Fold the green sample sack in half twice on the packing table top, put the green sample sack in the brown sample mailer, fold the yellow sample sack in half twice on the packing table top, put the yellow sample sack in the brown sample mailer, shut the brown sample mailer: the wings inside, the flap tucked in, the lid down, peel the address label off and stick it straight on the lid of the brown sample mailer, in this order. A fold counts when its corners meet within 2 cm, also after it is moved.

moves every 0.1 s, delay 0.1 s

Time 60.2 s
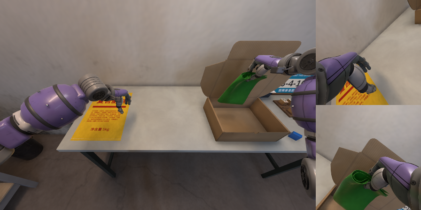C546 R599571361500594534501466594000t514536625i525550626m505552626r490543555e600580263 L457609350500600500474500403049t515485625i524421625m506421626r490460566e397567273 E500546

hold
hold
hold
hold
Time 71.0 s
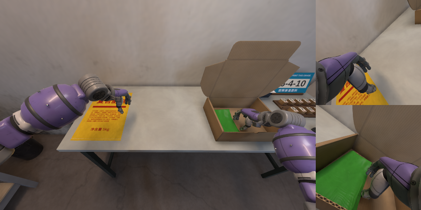C546 R613633342500600507500493600049t515515624i524579626m506579625r490540566e597593243 L457609350500600500474500403049t515485625i524421625m506421626r490460566e397567273 E500546

R501493503
hold
hold
hold
R501503500501503500500
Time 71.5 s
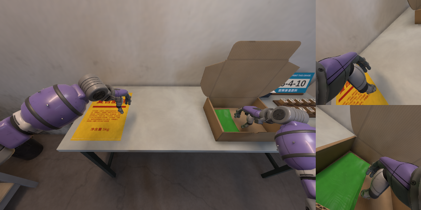C546 R613630343500600507500493600049t515515624i524579626m506579625r490540566e598592245 L457609350500600500474500403049t515485625i524421625m506421626r490460566e397567273 E500546

R502507501502507500500
R503512501503511500500
R503515502503513500500
R502517501503511500500
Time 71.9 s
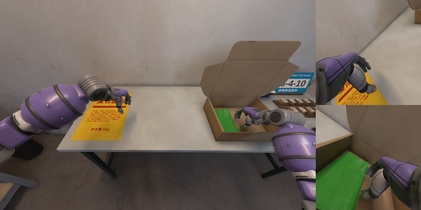C546 R614633344501600509509491599049t515515624i524579626m506579625r490540566e596594244 L457609350500600500474500403049t515485625i524421625m506421626r490460566e397567273 E500546

R502514501502507499500
R501511500501504499500
R500507500
R499503498
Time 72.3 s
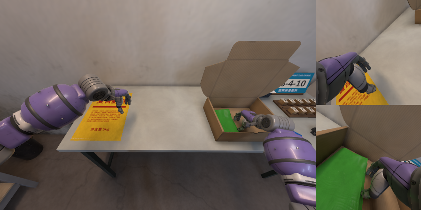C546 R614639344502599512521488597049t515515624i524579626m506579625r490540566e592597243 L457609350500600500474500403049t515485625i524421625m506421626r490460566e397567273 E500546

R498502495
R497502494
R496501494
R497499496
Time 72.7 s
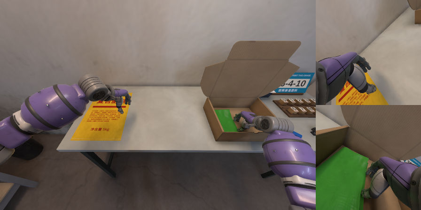C546 R614639343503599512521487597047t515517624i524579626m506579625r490540566e591598241 L457609350500600500474500403049t515485625i524421625m506421626r490460566e397567273 E500546

R498496498
R500490500499498500500t500497501
R500486502499495500500t500499500
R500484504498490500500
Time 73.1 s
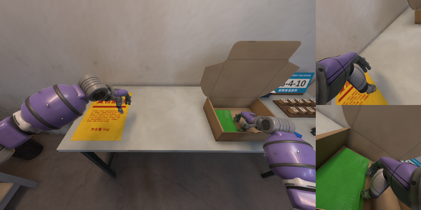C546 R613637342502599512520488597050t515514624i524579626m506579625r490540566e592598240 L457609350500600500474500403049t515485625i524421625m506421626r490460566e397567273 E500546

R500485505497487501500t500501500
R501488504497488501500
R500492503498491501500
R500496501
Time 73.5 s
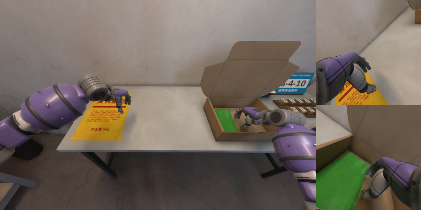C546 R613631344500600508504492600050t515514625i524579626m506579625r490540566e598592244 L457609350500600500474500403049t515485625i524421625m506421626r490460566e397567273 E500546

R500498501
hold
hold
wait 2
R497503499500503499500
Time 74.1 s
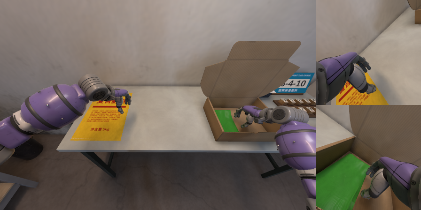C546 R613630344500600507501493600049t515515625i524579626m506579625r490540566e599591245 L457609350500600500474500403049t515485625i524421625m506421626r490460566e397567273 E500546

R494506498501507499500
R491509497503511500500
R490511496504513500500
R491514497503511500500
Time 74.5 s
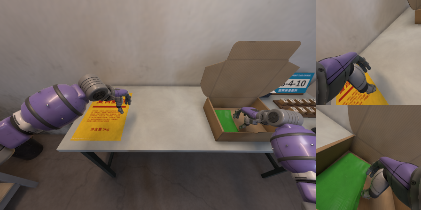C546 R611632343501600509510491599049t515515625i524579626m506579625r490540566e596594243 L457609350500600500474500403049t515485625i524421625m506421626r490460566e397567273 E500546

R495513498501507499500
R498510500
R500507500500501500500
R504504500
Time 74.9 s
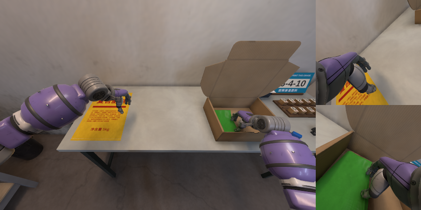C546 R608637342503599511521488597049t515515625i524579626m506579625r490540566e590599240 L457609350500600500474500403049t515485625i524421625m506421626r490460566e397567273 E500546

R506501500
R505498501
R503495501
R503491501500498500500
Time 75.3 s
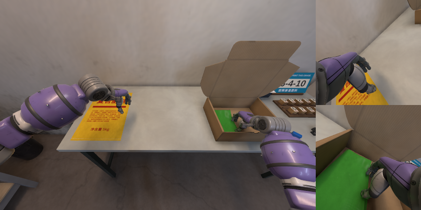C546 R610638343502599512521488597049t515515625i524579626m506579625r490540566e591598241 L457609350500600500474500403049t515485625i524421625m506421626r490460566e397567273 E500546

R503486502499495500500
R504486503498491500500
R504488504497487501500
R504491504497488501500
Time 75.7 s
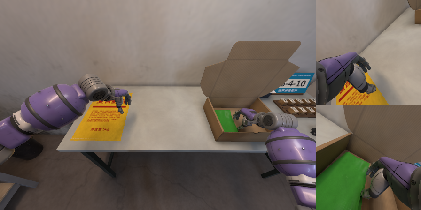C546 R611633344502599510514489598049t515515625i524579626m506579625r490540566e595595242 L457609350500600500474500403049t515485625i524421625m506421626r490460566e397567273 E500546

R504493503498491500500
R502497501499495500500
hold
hold
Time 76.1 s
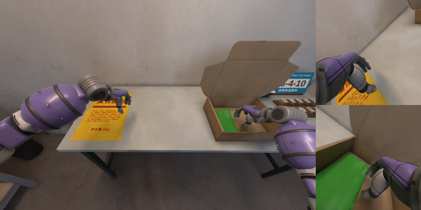C546 R613630345500600507500493600049t515515625i524579626m506579625r490540566e599591245 L457609350500600500474500403049t515485625i524421625m506421626r490460566e397567273 E500546

hold
R498490499
R495479498
R490466497
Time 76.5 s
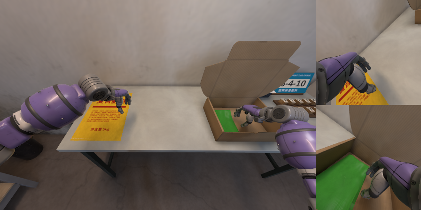C546 R612627344500600508500492600049t515515625i524579626m506579625r490540566e599591245 L457609350500600500474500403049t515485625i524421625m506421626r490460566e397567273 E500546

R484460496499499500500
R474464496499498500500
R463473496499497500500
R452483496498495500500
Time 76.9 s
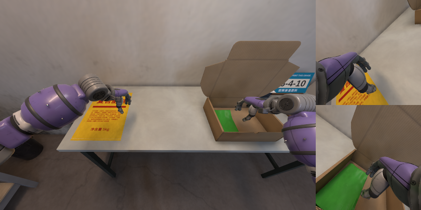C546 R604613343500600507499493600049t515515625i524579626m506579625r490540566e602588245 L457609350500600500474500403049t515485625i524421625m506421626r490460566e397567273 E500546

R447489497498495500500e489508509
R444492499499494501500e485510512
R445494501499494501500
R446497505498494500500
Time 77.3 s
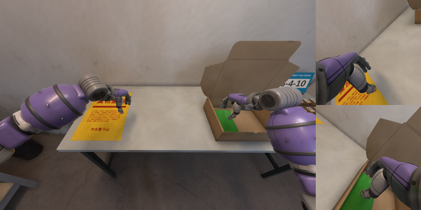C546 R581608341500600505491495599049t515515625i524579626m506579625r490540566e598591248 L457609350500600500474500403049t515485625i524421625m506421626r490460566e397567273 E500546

R447501509498494500500
R446502512498494500500
R446502513498494500500
R447502512499494500500
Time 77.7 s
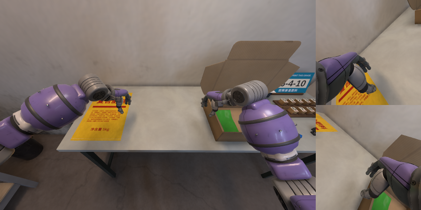C546 R558608345500600502482498598049t515515625i524579626m506579625r490540566e590593257 L457609350500600500474500403049t515485625i524421625m506421626r490460566e397567273 E500546

R448502512499494500500
R459501509499495500500
R472501506
R487501503500498501500
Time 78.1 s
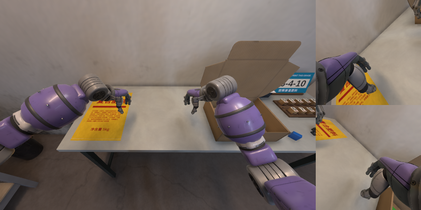C546 R539609349500600500475500597049t515515625i524579626m506579625r490540566e579594267 L457609350500600500474500403049t515485625i524421625m506421626r490460566e397567273 E500546

R496500501
R500500500500500500500
R500500500
hold
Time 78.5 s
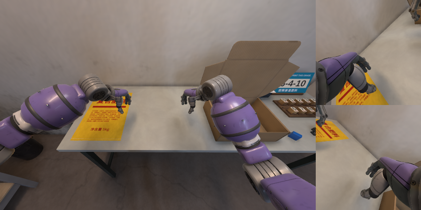C546 R537609350500600500474500597049t515515625i524579626m506579625r490540566e576594269 L457609350500600500474500403049t515485625i524421625m506421626r490460566e397567273 E500546

hold
B501502500
B502505500
B503509500
B504513500
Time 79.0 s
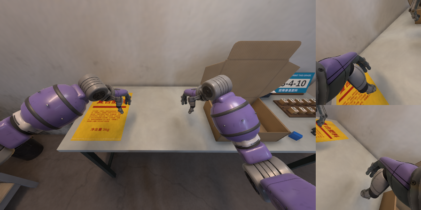C546 R537609350500600500474500597049t515515625i524579626m506579625r490540566e576594269 L457609350500600500474500403049t515485625i524421625m506421626r490460566e397567273 E500546

B505517500
B506521500
B507524500
B508527500
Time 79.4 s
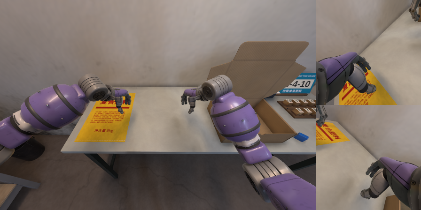C546 R537609350500600500474500597049t515515625i524579626m506579625r490540566e576594269 L457609350500600500474500403049t515485625i524421625m506421626r490460566e397567273 E500546

B508529500
B509532500
B510534500
B511536500
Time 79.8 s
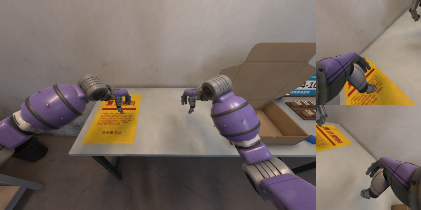C546 R537609350500600500474500597049t515515625i524579626m506579625r490540566e576594269 L457609350500600500474500403049t515485625i524421625m506421626r490460566e397567273 E500546

B511537500
B511538500
B512539500
B512540500
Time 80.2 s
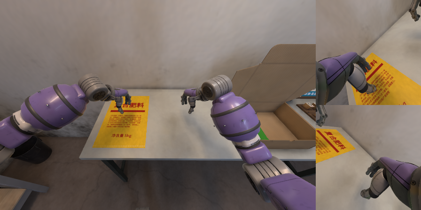C546 R537609350500600500474500597049t515515625i524579626m506579625r490540566e576594269 L457609350500600500474500403049t515485625i524421625m506421626r490460566e397567273 E500546

B512540500
B511539500
B511538500
B511536500
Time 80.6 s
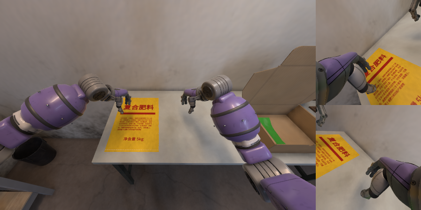C546 R537609350500600500474500597049t515515625i524579626m506579625r490540566e576594269 L457609350500600500474500403049t515485625i524421625m506421626r490460566e397567273 E500546

B511536500
B510534500
B509532500
B508528500
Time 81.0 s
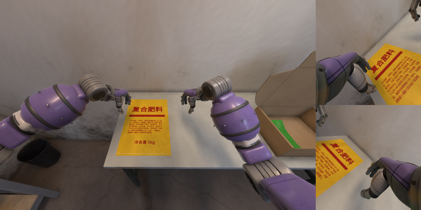C546 R537609350500600500474500597049t515515625i524579626m506579625r490540566e576594269 L457609350500600500474500403049t515485625i524421625m506421626r490460566e397567273 E500546

B507525500
B507522500
B506520500
B505516500
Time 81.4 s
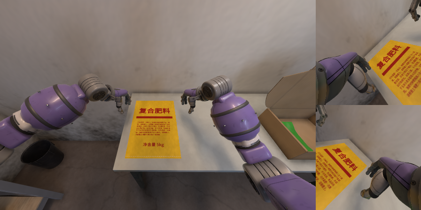C546 R537609350500600500474500597049t515515625i524579626m506579625r490540566e576594269 L457609350500600500474500403049t515485625i524421625m506421626r490460566e397567273 E500546

B503512500
B502508500
B501505500
hold
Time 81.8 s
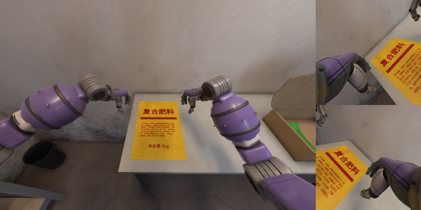C546 R537609350500600500474500597049t515515625i524579626m506579625r490540566e576594269 L457609350500600500474500403049t515485625i524421625m506421626r490460566e397567273 E500546

hold
hold
hold
B505500500
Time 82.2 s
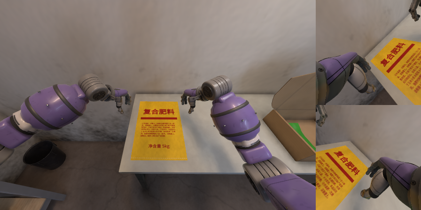C546 R537609350500600500474500597049t515515625i524579626m506579625r490540566e576594269 L457609350500600500474500403049t515485625i524421625m506421626r490460566e397567273 E500546

B510500500
B510500500
hold
hold
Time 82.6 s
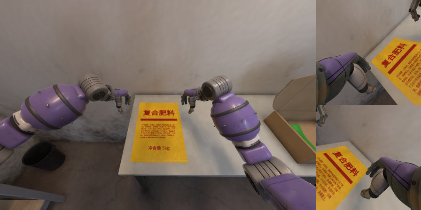C546 R537609350500600500474500597049t515515625i524579626m506579625r490540566e576594269 L457609350500600500474500403049t515485625i524421625m506421626r490460566e397567273 E500546

hold
hold
hold
hold
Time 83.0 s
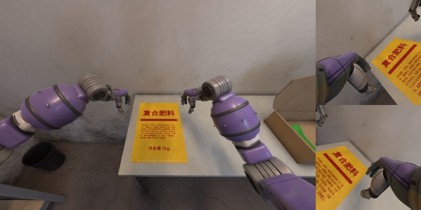C546 R537609350500600500474500597049t515515625i524579626m506579625r490540566e576594269 L457609350500600500474500403049t515485625i524421625m506421626r490460566e397567273 E500546

hold
hold
R497504506 L504504506
R494509513500501500500 L508509513500499500500
